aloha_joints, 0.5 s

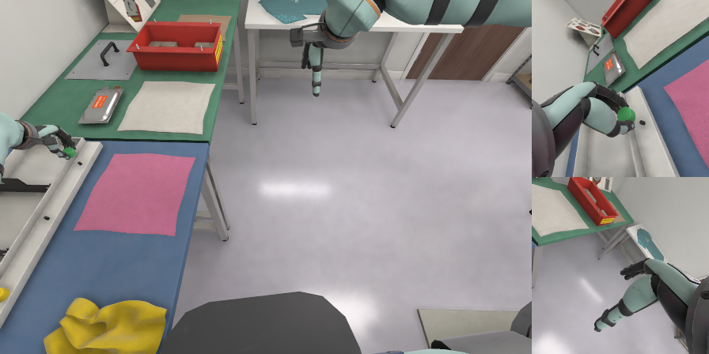R joints 109 63 -92 103 -126 76 -131, 555 -153 294, 0 0 -100, 100 0 0, 81, tips 13 -10 103, 18 89 104, 3 89 105. L joints 38 46 -2 61 63 -74 21, 603 495 75, 0 0 -100, -99 -14 0, 20, tips 13 -22 104, 21 -55 106, 5 -55 105. Torso joints 279. Base. Camera 115 -7 576, 57 -7 -82, -11 -99 1
[0.669, 0.808, -0.034, 1.070, 1.103, -1.288, 0.358, 0.25, 0.013, -0.022, 0.104, 0.021, -0.055, 0.106, 0.005, -0.055, 0.105, 1.903, 1.094, -1.607, 1.803, -2.204, 1.330, -2.287, 1.00, 0.013, -0.010, 0.103, 0.018, 0.089, 0.104, 0.003, 0.089, 0.105, 0.279, 0.000, 0.000, 0.000]

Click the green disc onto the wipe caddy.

[0.640, 0.793, -0.039, 1.077, 1.082, -1.252, 0.353, 0.06, 0.015, -0.036, 0.100, 0.019, -0.045, 0.103, 0.004, -0.050, 0.103, 1.903, 1.093, -1.607, 1.802, -2.204, 1.330, -2.288, 1.00, 0.013, -0.010, 0.103, 0.018, 0.089, 0.104, 0.003, 0.089, 0.105, 0.279, 0.000, 0.000, 0.000]
